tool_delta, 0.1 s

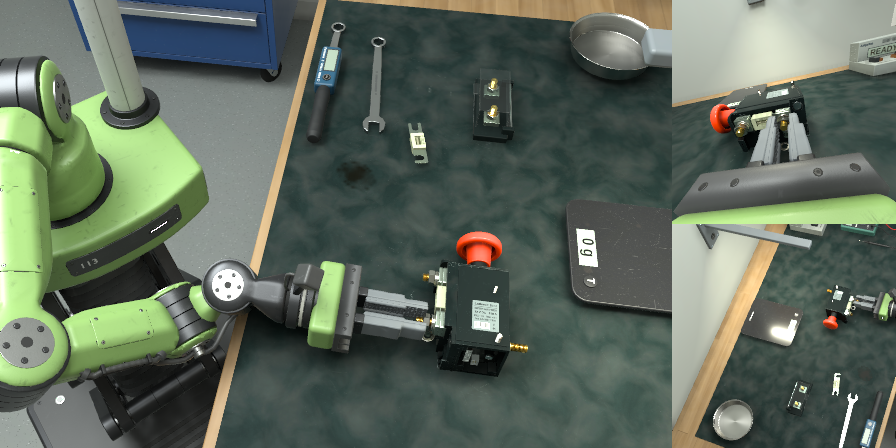R 98 719 389, 99 8 -15, -15 2 -99, 17. Camera 1672, 0 80 59, 100 0 0

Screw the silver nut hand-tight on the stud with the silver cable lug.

R501500500499501560496
